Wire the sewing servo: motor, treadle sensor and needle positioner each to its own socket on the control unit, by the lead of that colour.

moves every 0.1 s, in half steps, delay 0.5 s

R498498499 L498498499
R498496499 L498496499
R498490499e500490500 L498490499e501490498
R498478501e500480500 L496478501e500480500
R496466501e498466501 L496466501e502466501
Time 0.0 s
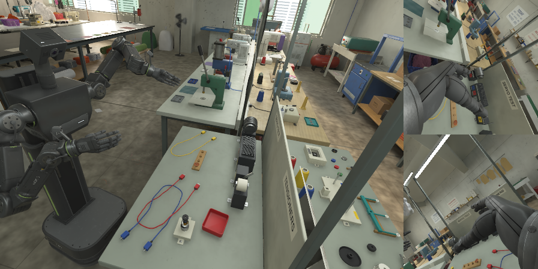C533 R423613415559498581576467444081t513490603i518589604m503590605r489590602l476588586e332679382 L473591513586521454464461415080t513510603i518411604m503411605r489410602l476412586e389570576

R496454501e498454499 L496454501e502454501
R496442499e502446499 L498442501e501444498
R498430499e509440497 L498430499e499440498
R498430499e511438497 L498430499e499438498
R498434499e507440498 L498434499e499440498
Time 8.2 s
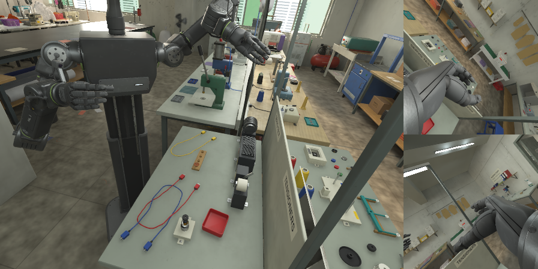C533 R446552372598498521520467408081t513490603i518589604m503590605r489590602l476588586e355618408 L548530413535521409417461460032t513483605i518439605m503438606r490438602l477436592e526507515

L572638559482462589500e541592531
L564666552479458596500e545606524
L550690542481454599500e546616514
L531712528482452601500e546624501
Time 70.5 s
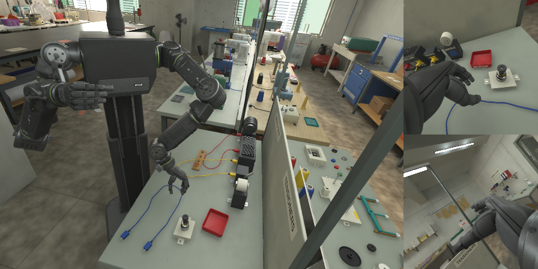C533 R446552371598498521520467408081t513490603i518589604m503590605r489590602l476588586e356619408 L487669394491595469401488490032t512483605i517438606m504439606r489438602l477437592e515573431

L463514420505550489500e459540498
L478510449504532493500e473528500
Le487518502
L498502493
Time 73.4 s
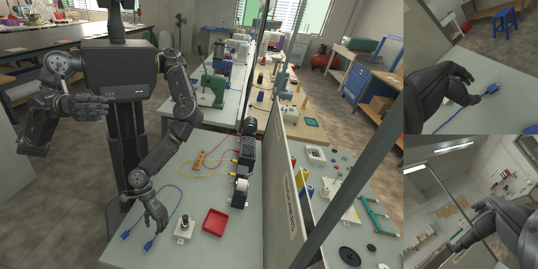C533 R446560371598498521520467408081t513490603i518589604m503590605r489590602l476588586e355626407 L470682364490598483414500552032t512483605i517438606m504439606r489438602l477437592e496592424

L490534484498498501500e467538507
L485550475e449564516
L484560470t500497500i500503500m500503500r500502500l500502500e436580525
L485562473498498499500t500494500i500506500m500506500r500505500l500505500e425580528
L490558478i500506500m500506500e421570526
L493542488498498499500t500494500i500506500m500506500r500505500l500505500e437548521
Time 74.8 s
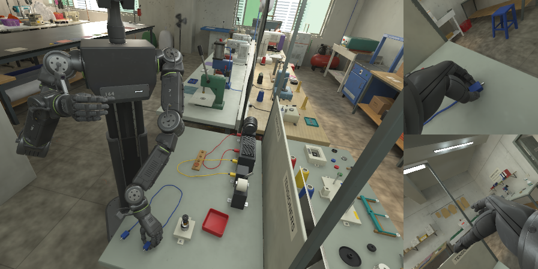C533 R445560371598498521520467408081t513490603i518589604m503590605r489590602l476588586e355626408 L466697357490598482414500550016t512476605i517447606m504448606r489446602l477445592e479608430

Lt502481493
Li499512496m500507497
hold
L501498504
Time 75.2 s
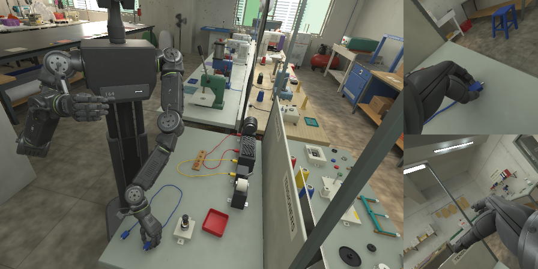C533 R445560371598498521520467408081t513490603i518589604m503590605r489590602l476588586e355626408 L466697357490598482413500550014t513474604i518447605m503447605r489453602l477452592e479609430

L502476507499498502500e529494500
L505446512497494503500e562484502
L516414530493482508500e602460499
L528396554488468513500e622434497
L544394582486454519500e628414497
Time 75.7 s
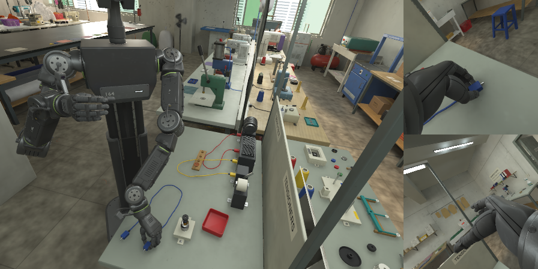C533 R445560371598498521520467408081t513490603i518589604m503590605r489590602l476588586e355626408 L466697357490598482413500550013t513474604i518447605m503448605r489453602l477452592e479609430

L557402603485444523500e622404503
L567416616486440525500e610402510
L574430622488436526500e601402520
L582444625493436525500e589404525
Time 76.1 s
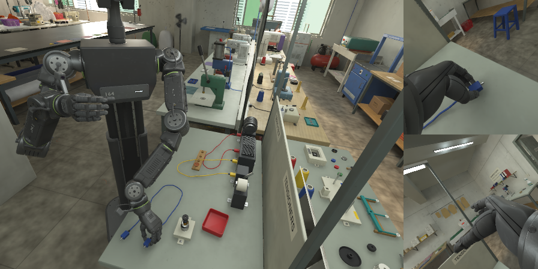C533 R445560371598498522520467408081t513490603i518589604m503590605r489590602l476588586e355626408 L467691358489597480412499547013t513474604i518447605m503448605r489453602l477452592e487606430

L588454625494436525500e581406530
L594466624498436522500e578414540
L598474625498436520500e582436560
L599482624501438519500
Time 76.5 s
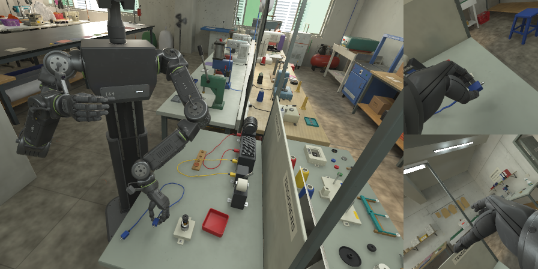C533 R446560371598498522520467408081t513490603i518589604m503590605r489590602l476588586e355626408 L474675371485594468403492523013t513474604i518447605m503448605r489453602l477452592e506593430

L599486624501440517500
L599492622502442515500
L599496622502444513500
L600500620503446511500t501481493
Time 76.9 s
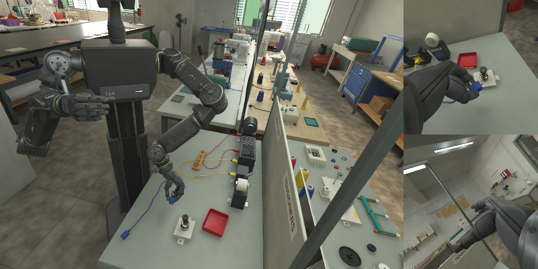C533 R446560371598498522520467408081t513490603i518589604m503590605r489590602l476588586e355626408 L487667389485590458403479491013t513474604i518447605m503448605r489453602l477452592e520578435

L598502619503446509500
L595504621503448505500
L591506621503448503500
L588510625504450501500
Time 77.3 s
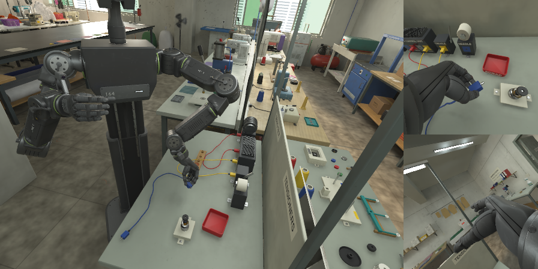C533 R446560371598498522520467408081t513490603i518589604m503590605r489590602l476588586e355626408 L503665408490588454413470461013t513474604i518447605m503448605r489453602l477452592e534573448

L584512625505452497500
L579514628508454494500e507504621
L572516630509454492500e498512618
L564518634512458489500e493512608
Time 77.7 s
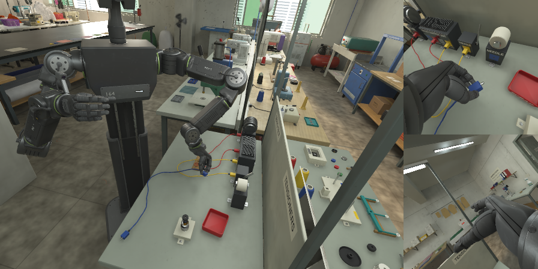C533 R446560372598498522520467408081t513490603i518589604m503590605r489590602l476588586e355626408 L519665426499588453430466437013t512474604i518447605m503447605r489453602l477452592e544572469

L557520638512462487500e487512600
L550524640515466486500
L540528644516470488500
L530532645519476491500
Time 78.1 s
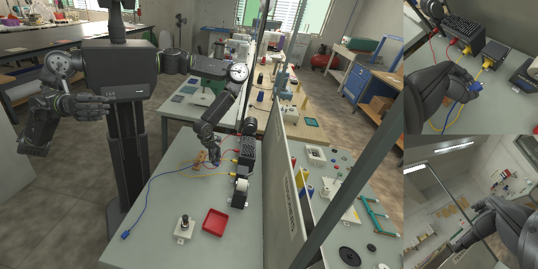C533 R446560372598498522520467408081t513490603i518589604m503590605r489590602l476588586e355626408 L533667445511589456449467421013t512474604i518447605m503447605r489453602l477452592e547571489

L520534644522482496500
L513538646522488502500
L507540644525492507500
L507544642525496514500
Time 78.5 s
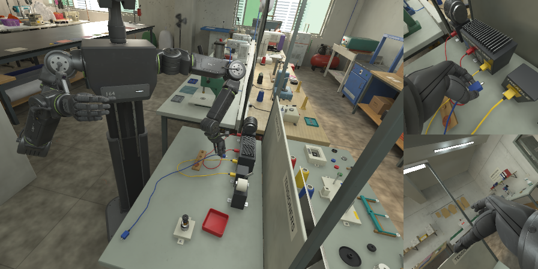C533 R446560372598498522520467408081t513490603i518589604m503590605r489590602l476588586e355626408 L543670466524591466465475410013t512474604i518447605m503447605r489453602l477452592e546573505

L509546636525498516500e490506520
L523544611520502516500e494510513
L533536579515502513500
L530524545510502509500
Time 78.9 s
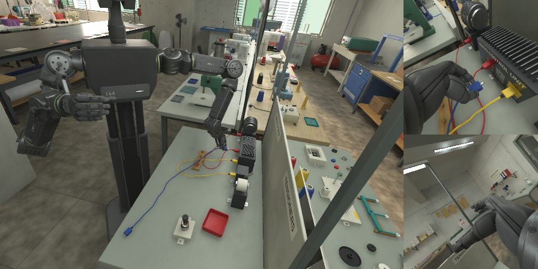C533 R446560372598498522520467408081t513490603i518589604m503590605r489590602l476588586e355626408 L547676489530593479475486404013t512474604i518447605m503447605r489453602l477452592e544573514

hold
hold
hold
L499498502
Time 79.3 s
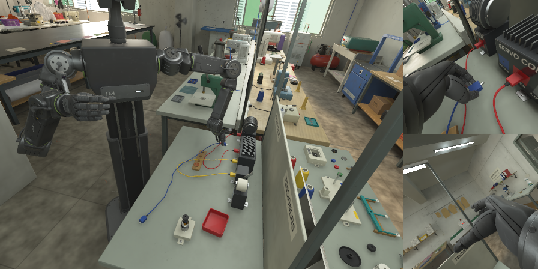C533 R446560372598498522520467408081t513490603i518589604m503590605r489590602l476588586e355626407 L549683511523597491477497403013t512474604i518447605m503447605r489453602l477452592e542573517

hold
hold
L516498496502504499500
L534498491503506497500
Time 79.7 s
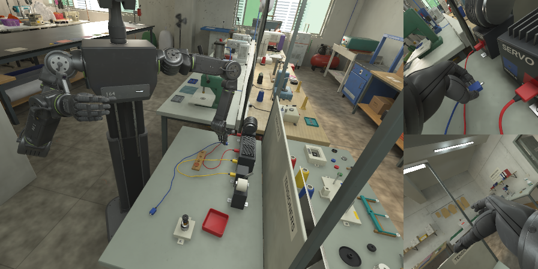C533 R446560372598498521520467408081t513490603i518589604m503590605r489590602l476588586e356626407 L553687516519598495477500403013t512474604i518447605m503447605r489453602l477452592e542574517

L552498486504508495500
L561496485504508493500
L557496486
L547496489501506496500
L534498491
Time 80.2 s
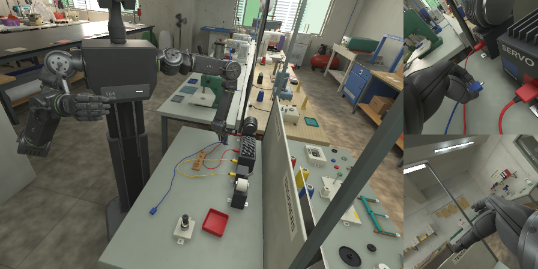C533 R446560372598498521520467408081t513490603i518589604m503590605r489590602l476588586e356626407 L554687517519598495476500403013t512474604i518447605m503447605r489453602l477452592e542574517

L525498495501502498500
L516498496
L511498497
L509498497
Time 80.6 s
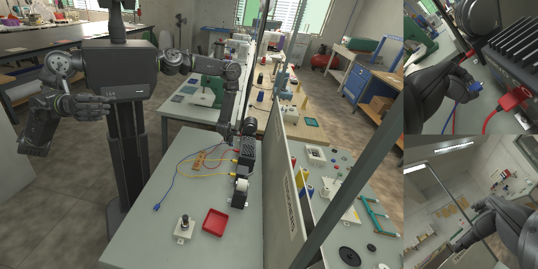C533 R446560372598498521520467408081t513490603i518589604m503590605r489590602l476588586e356626407 L563686514522598497473503404013t512474604i518447605m503447605r489453602l477452592e543575515

L507498498
L507498498t500482493m501507497
L507498498
Lt503480492r500501500l500501500
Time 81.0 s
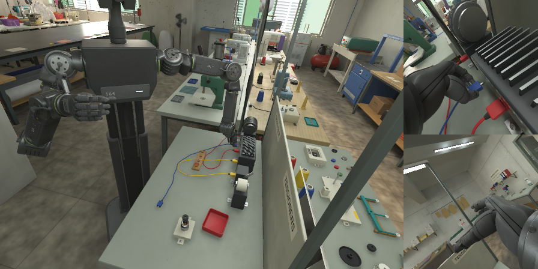C533 R446560372598498521520467408081t513490603i518589604m503590605r489590602l476588586e356626407 L568686513522597497471503404013t512474604i518447605m503447605r489453602l477452592e543575515

hold
L503500497t504480493r501503499
hold
hold
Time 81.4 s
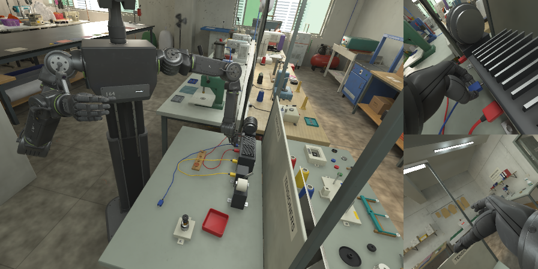C533 R446560372598498521520467408081t513490603i518589604m503590605r489590602l476588586e356626407 L569686513523597497471504404014t511474604i518447605m503447605r489453602l477452592e543576514

hold
hold
L501500496t505467484i499519493m500511496r500504498
L504500495t509454468i499528486m501516493r501506497
